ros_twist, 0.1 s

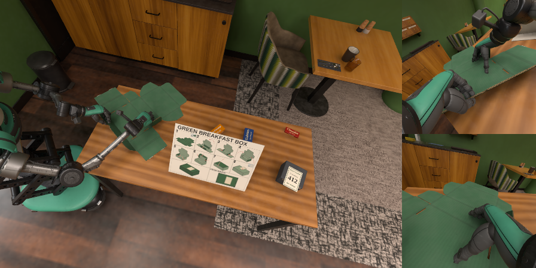R 669 -144 19, -9 45 -89, 93 35 8, 96, tips 16 -14 123, 21 101 126, 4 106 125, -12 107 121, -28 104 102. L 497 -97 59, 21 -23 -95, -97 -19 -17, 2, tips 15 -34 124, 21 -51 125, 5 -52 124, -12 -51 119, -27 -51 109. Base. Camera 566 -849 1065, 31 38 -87, 86 -51 9

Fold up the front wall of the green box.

right_twist: {linear: {x: 0.000, y: 0.000, z: 0.000}, angular: {x: 0.00, y: 0.00, z: 0.00}}
right_gripper: {position: 0.096}
right_thumb: {thumb_x: -0.010, thumb_y: 0.005, thumb_z: 0.001}
right_index: {index_x: 0.000, index_y: 0.000, index_z: 0.000}
right_middle: {middle_x: 0.000, middle_y: 0.000, middle_z: 0.000}
right_ring: {ring_x: 0.000, ring_y: 0.000, ring_z: 0.000}
right_little: {little_x: 0.000, little_y: 0.000, little_z: 0.000}
left_twist: {linear: {x: 0.000, y: 0.000, z: 0.000}, angular: {x: 0.00, y: 0.00, z: 0.00}}
left_gripper: {position: 0.005}
left_thumb: {thumb_x: 0.000, thumb_y: 0.000, thumb_z: 0.000}
left_index: {index_x: -0.008, index_y: -0.015, index_z: 0.010}
left_middle: {middle_x: 0.006, middle_y: -0.016, middle_z: 0.001}
left_ring: {ring_x: 0.002, ring_y: -0.012, ring_z: 0.000}
left_little: {little_x: 0.000, little_y: -0.012, little_z: 0.000}
cmd_vel: {linear: {x: 0.000, y: 0.000}, angular: {z: 0.00}}
